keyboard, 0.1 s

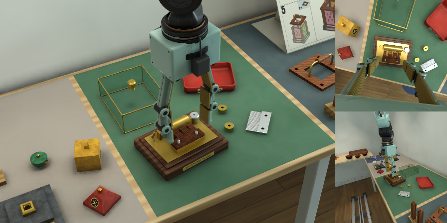R 14 760 836, 0 100 0, 83 0 56, 93. Camera 862, -2 66 75, 100 4 0

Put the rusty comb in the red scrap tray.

> d1 f6
